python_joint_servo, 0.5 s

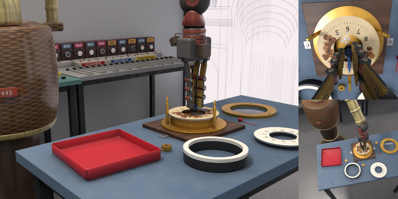R joints -49 41 30 75 0 33 34, 455 486 82, 0 0 -100, -26 97 0, 14. Torso joints 402. Camera 1341 -67 334, -88 41 -23, 43 91 -1
arm.servo_j([-0.853, 0.712, 0.526, 1.314, -0.002, 0.577, 0.590])
arm.gripper.move(0.014)
torso.move(0.402)

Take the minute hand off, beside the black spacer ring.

arm.servo_j([-0.807, 0.626, 0.508, 1.358, 0.000, 0.636, 0.543])
arm.gripper.move(0.000)
